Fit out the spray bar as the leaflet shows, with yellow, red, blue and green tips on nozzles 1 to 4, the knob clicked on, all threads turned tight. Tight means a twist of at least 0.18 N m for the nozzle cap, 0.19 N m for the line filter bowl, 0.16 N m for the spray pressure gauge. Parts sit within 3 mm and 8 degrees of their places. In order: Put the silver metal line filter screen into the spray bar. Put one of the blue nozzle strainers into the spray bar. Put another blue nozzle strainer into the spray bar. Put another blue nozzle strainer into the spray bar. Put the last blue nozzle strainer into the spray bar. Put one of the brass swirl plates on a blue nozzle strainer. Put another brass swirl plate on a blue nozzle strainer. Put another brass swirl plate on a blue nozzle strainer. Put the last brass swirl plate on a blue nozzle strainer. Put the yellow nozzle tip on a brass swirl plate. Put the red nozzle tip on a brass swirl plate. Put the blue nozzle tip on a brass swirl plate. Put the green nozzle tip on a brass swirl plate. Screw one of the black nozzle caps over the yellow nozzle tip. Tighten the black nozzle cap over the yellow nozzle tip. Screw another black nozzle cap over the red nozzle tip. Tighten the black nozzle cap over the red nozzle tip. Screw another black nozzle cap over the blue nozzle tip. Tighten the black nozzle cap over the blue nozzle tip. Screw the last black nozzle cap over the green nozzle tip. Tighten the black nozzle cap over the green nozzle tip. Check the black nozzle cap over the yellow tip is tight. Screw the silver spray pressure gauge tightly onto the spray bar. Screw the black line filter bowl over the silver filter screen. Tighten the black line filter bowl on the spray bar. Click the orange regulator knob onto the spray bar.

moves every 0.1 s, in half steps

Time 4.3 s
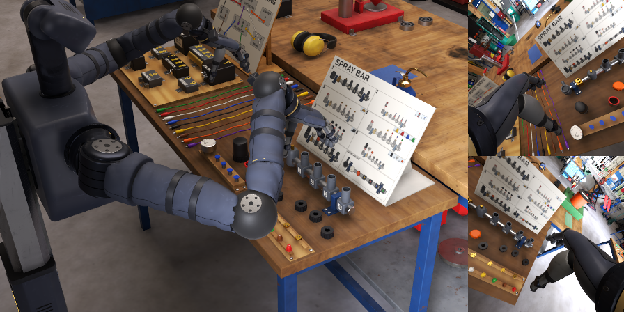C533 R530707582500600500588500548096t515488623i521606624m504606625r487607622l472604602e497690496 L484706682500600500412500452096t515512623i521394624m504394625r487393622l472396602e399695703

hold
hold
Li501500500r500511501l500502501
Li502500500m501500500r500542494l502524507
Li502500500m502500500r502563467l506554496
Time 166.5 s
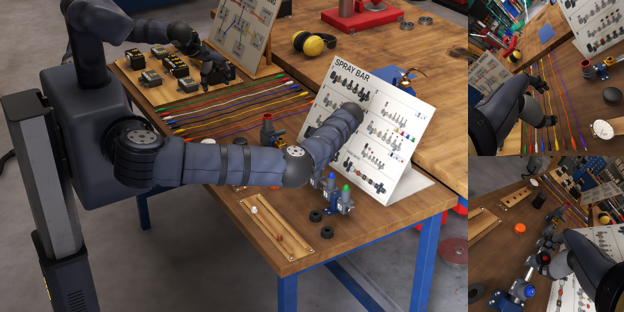C533 R545753631500600500451500587027t514524624i524566626m506567625r490543556l478542551e519697545 L472727708500600500420500440060t515491624i524416625m506415626r490460566l479461560e375681719

R502502501498578499500t502516497i499492498m500495499e507464430
R501502498501584498500t502520495i499490497m500494498e510428440
R501502498500572500500e507424468
R500502500500562500500t503519495i498489497m500493498
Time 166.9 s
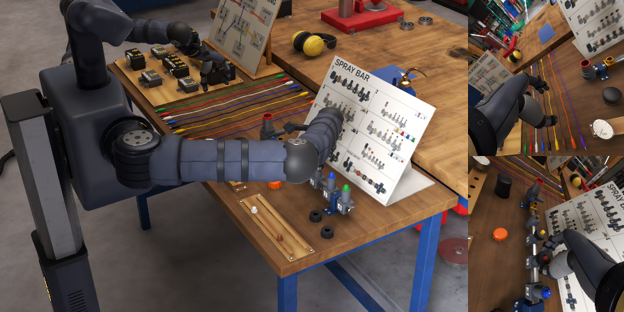C533 R545753630500600499507501600026t514526624i524566626m506567625r490543556l478542551e521686534 L472726708500600500420500440060t515491624i524416625m506415626r490460566l479461560e375681719

R500502500500560500500
R500502500502560501500
R498502499502558501500
R498502499500558500500
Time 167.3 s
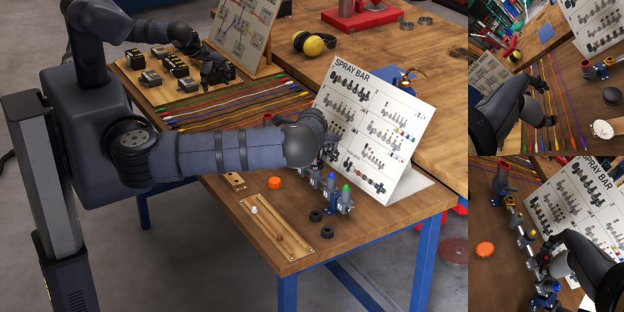C533 R545753630500600501548499588026t514526624i524566626m506567625r490543556l478542551e521676534 L472727708500600500420500440060t515491624i524416625m506415626r490460566l479461560e375681719

R500504500499562502500
R500502500499576502500
R500502500498592499500
R500504500498602499500e497508571
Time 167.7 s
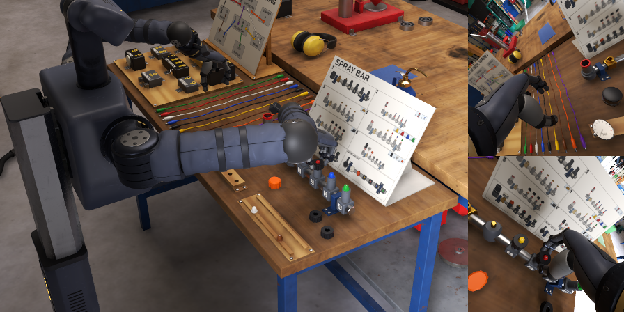C533 R545753630500600501589500546026t514526624i524566626m506567625r490543556l478542551e521677540 L472727708500600500420500440060t515491624i524416625m506415626r490460566l479461560e375681719

R500502500500608500500
R500502500500612500500e486518595
R500502500497614501500
R500502500497614501500e473528598
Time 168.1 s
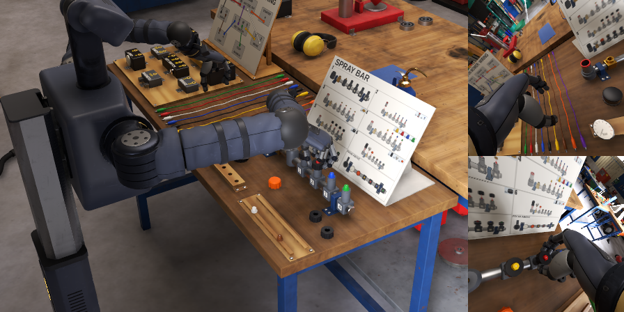C533 R545753630501600501597500477026t514525624i524566626m506567625r490543556l478542551e518681558 L472727708500600500420500440060t515491624i524416625m506415626r490460566l479461560e375681719

R498502499497614501500t504517496i498490497
R498502499497578501500t502508499i499496499m500497499
R500502500499528502500t501500500i500501500m500501500
R500502500499470502500t500498500i500502500m500502500e509490480
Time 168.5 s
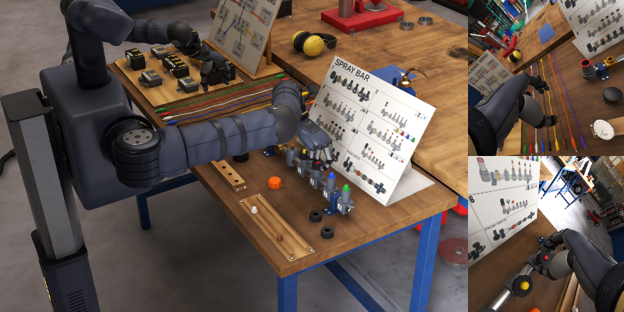C533 R545753631501600500573499432029t514524625i524567626m506568626r490543556l478542551e514685571 L472727708500600500420500440060t515491624i524416625m506415626r490460566l479461560e375681719

R500502500499422502500t501497500i500503500m500503500
R501502498499396502500t500497500i500504500m500503500e529468417
R499500497499388502500
R499498497499388502500t500499500e520474405
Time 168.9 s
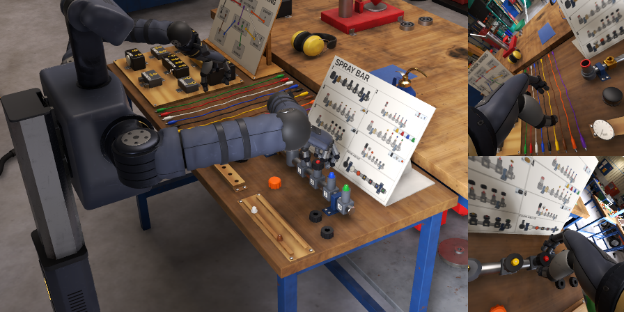C533 R545753631500600500600500501036t514521625i524571626m506571626r490543556l478542551e519680556 L472727708500600500420500440060t515491624i524416625m506415626r490460566l479461560e375681719

R499500497499388502500
R498498499502394501500t500501500i500502500r500498502l500498502
R498500499502402501500i500501500r500497504l500499503e503490436
R500500500501412503500t501502500r500498506l501498505e499476460
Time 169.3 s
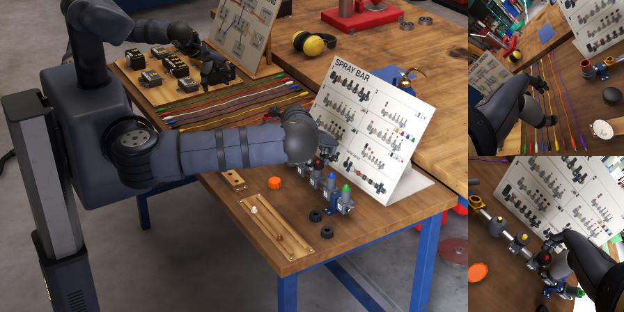C533 R545754630500600499571500570036t514521625i524572626m506572626r490541559l478541554e521677539 L473727708500600500420500440060t515491624i524416625m506415626r490460566l479461560e375681719

R502498501501426503500r500499504l501499503
R502496501502438501500
R503498499502444501500r500500502l500500502
R502498501502444501500r500500502
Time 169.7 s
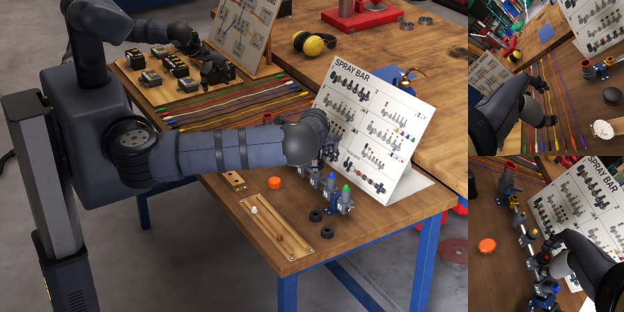C533 R545753630500600500532500595035t515522625i524572626m506572626r490540563l478540557e521676535 L472727708500600500420500440060t515491624i524416625m506415626r490460566l479461560e375681719

R502498501500442500500r500500502e501560490 Le500498500
R502500501500440500500r500500502l500500502e498580493
R500502500500438500500t500502500i500497500m500498500r500500502e494580504
R500500500502454501500t500506500i500493500m500494500
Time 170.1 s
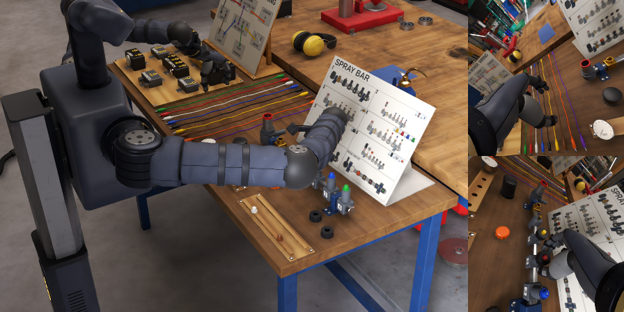C533 R545753630500600500490500599033t515523625i524570626m506570626r490540565l478539559e521690534 L473727708500600500420500440060t515491624i524416625m506415626r490460566l479461560e375681719

Rt500503500i500493500
R500498500501500498500t500500499i500493499m500494499
Rt500506499i499495499m500498499
R501500498500520500500t501514497i499494498m500496498r500500498l501500498
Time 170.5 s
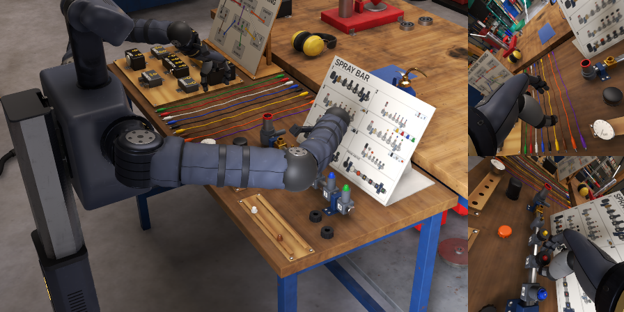C533 R545753631500600500489500599028t515523625i524567626m506566626r490540566l478540559e521692535 L472727708500600500420500440060t515491624i524416625m506415626r490460566l479461560e375681719

R501500498500544500500t502521495i498491497m500493497r500500497e502468482
R501500498500560500500t502521494r500500497l501500497
R500500500500564500500i498490497m499492497r500500497
R498500499500562500500t502519495r500500497l501500498e502450505 Le501500498
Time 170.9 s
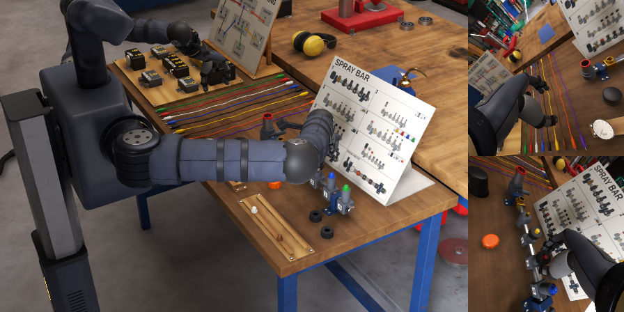C533 R545754630500600500531500595026t515526624i524567626m506566625r490540562l479540556e521685532 L472727708500600500420500440060t515491624i524416625m506415626r490460566l479461560e375680719

R500500500500562500500i499489497r500500497l500500498
R500500500500562500500r500500497l500500498
R500500500500568500500
R499500502500582500500r500501498l500501498e501506540
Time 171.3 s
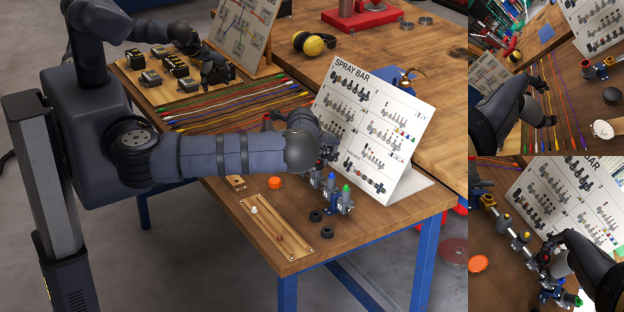C533 R545754630500600500572500569026t514525624i524567626m506566625r490540559l479540554e521680535 L472727708500600500420500440060t515491624i524416625m506415626r490460566l479461560e375680719

R499500502500596500500
R499500502500604500500e496508573
R501500503500610500500t503519495r500501499l500501498
R501500503498612499500e483512598
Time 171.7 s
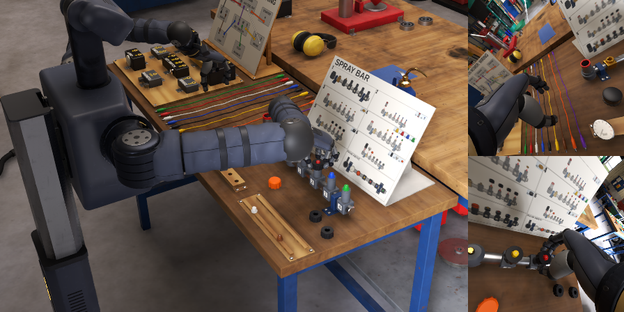C533 R545754630500600501600500499026t514525624i524566626m506566625r490541557l478541551e520682549 L472727708500600500420500440060t515491624i524416625m506415626r490460566l479461560e375680719

R501498503498614499500
R501500503500614500500t505520495r499501499
R499498502499602502500t504514497i499494498m500495498
R500498500499558502500t502504500i500498500m500498500r501500500e480510552
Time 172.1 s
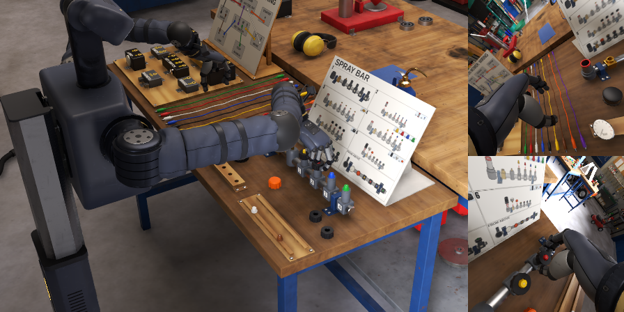C533 R545754630500600500572500431027t513525625i524567626m506567625r490542556l478541551e515688569 L472727708500600500420500440060t515491624i524416625m506415626r490460566l479461560e375680719

R502500501500506500500t500499500i500501500m500501500r501499501
R502498501500448500500t500498500i500502500m500502500
R500500500499406502500t501497500i500503500m500503500
R499502497499390502500t501497500i500504500m500503500e529472409
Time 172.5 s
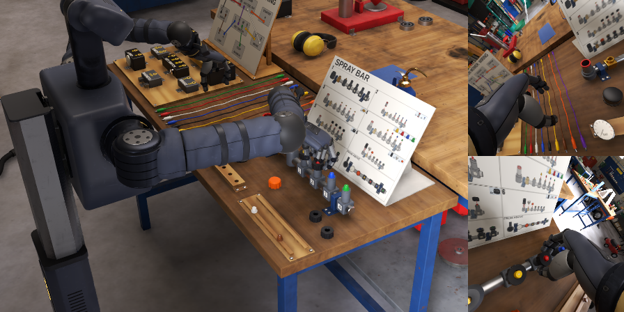C533 R545753631501600500595499469033t513521625i524569626m506570626r491541557l478541551e517686563 L472727708500600500420500440060t515491624i524416625m506415626r490460566l479461560e375680719

R499502497499388502500
R498500499499388502500i500501500e517482402
R498500499502390501500t501501500i500501500r499499502l501498502e510486408
R500498500502398501500r499499506l500498505
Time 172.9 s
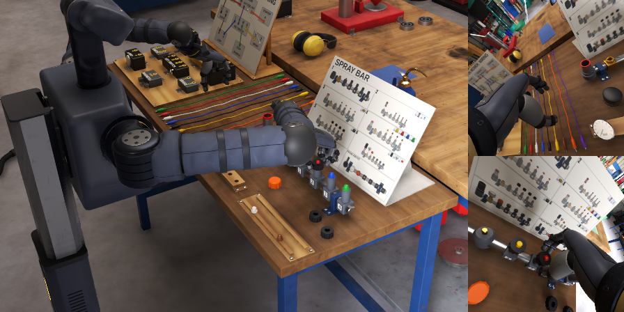C533 R545754631500600500592500539036t514520625i524571626m506571626r491541558l478541551e521681543 L472727708500600500420500440060t515491624i524416625m506415626r490460566l479461560e375680719

R501500498501406503500t501502500l500499504e502482446 Le501500498
R500500500501418503500i499500500l500500503
R502498501502432501500r500500502e499488478
R500500500502440501500r500500502l500500502
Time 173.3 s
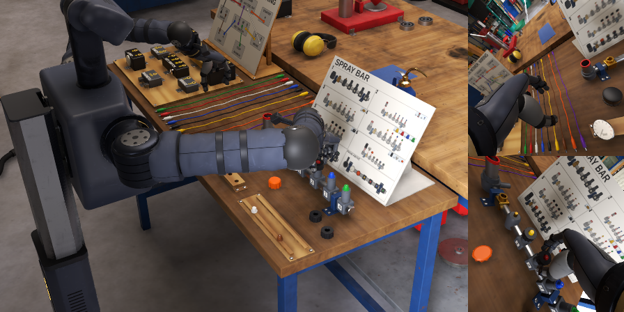C533 R545754630500600499547501588035t514522625i523572626m506571626r490540564l478540556e521678535 L472727708500600500420500440060t515491624i524416625m506415626r490460566l479461560e375680719

R503500499502442501500r500500502
R503500499502440501500r500500502l500500502
R502500501500440500500e500560500
R502500501500440500500l501500501e497574508
